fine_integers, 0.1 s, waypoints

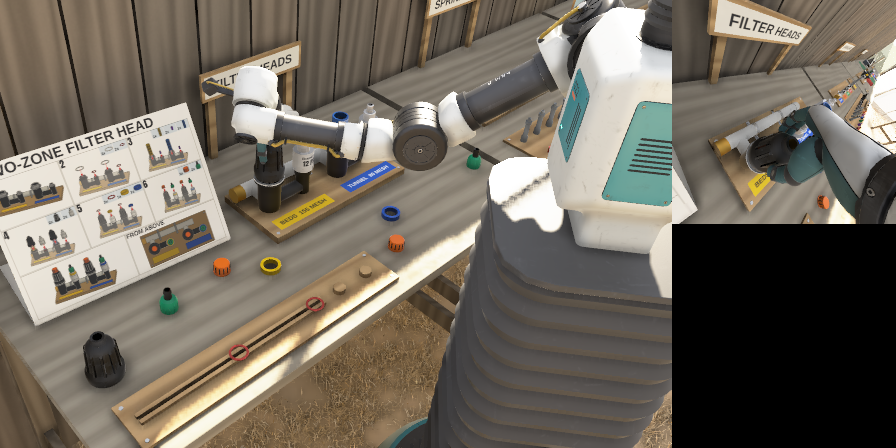R 562 -318 176, -1 0 -100, -20 -98 0, 56, tips 15 10 125, 24 81 125, 6 82 125, -10 42 56, -22 42 51. Base. Camera 347 858 987, 4 -76 -65, -99 -11 6
56228,-31776,17588,-31230,3195,100,5615,1502,1022,12454,2414,8059,12535,634,8217,12543,-972,4217,5620,-2201,4168,5125,0,0,0

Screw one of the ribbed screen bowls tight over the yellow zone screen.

56183,-31696,17462,-31367,-494,108,5872,1462,929,12457,2405,8258,12533,630,8294,12540,-976,3943,5887,-2196,4186,5410,-73,-39,-10
